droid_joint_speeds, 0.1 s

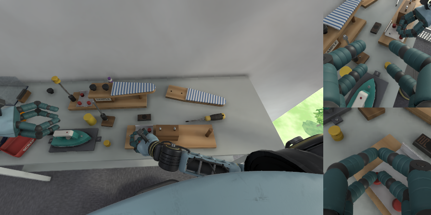R joints -7 27 -55 119 -21 -45 127, 365 21 867, 68 45 -58, 55 -83 0, 0, tips 19 -6 132, 19 8 131, -19 8 132, -19 -8 132. L joints 7 80 -17 106 135 -62 10, 432 251 1055, 15 -84 -53, -98 -18 0, 28, tips 19 22 131, 19 -22 131, -19 -22 131, -19 22 131. Torso joints 776. Base. Head -17 57. Camera 118 -19 1463, 52 -16 -84, -30 -96 0

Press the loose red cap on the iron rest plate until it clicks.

[-0.02, -0.03, 0.01, -0.12, -0.04, 0.10, 0.03, 1.00, 0.000, 0.015, -0.013, 0.000, -0.017, -0.013, 0.000, -0.020, -0.013, 0.000, 0.015, -0.013, 0.03, -0.03, -0.02, -0.02, -0.03, -0.02, 0.02, 0.75, 0.000, 0.000, 0.000, 0.000, 0.000, 0.000, 0.000, 0.000, 0.000, 0.000, 0.000, 0.000, 0.000, 0.000, 0.000, 0.00, 0.00, 0.00]
